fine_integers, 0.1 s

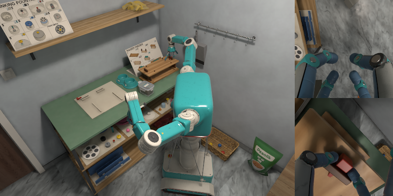R 224 -805 135, 1 -4 -100, -77 64 -4, 24, tips 0 -21 122, 90 0 113, 0 17 122, -91 0 113. L 367 273 239, 0 -1 -100, -100 -8 0, 29, tips 0 21 123, 21 0 123, 0 -21 123, -21 0 123. Base. Camera 78 1113 1167, 18 -75 -64, -98 -17 -7
22413,-80523,13476,13247,-28393,716,2433,0,-2059,12197,9019,0,11343,0,1714,12161,-9069,0,11300,36716,27271,23877,23103,-21269,117,2861,0,2100,12297,2118,0,12300,0,-2101,12337,-2134,0,12324,0,0,0

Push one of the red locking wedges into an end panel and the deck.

22104,-80916,14623,13249,-28395,726,3192,0,-2215,12309,9654,0,10825,0,2312,12348,-9616,0,10817,36711,27276,23879,23100,-21268,115,2870,0,2057,12301,2158,0,12277,0,-2091,12341,-2219,0,12295,32,0,-1
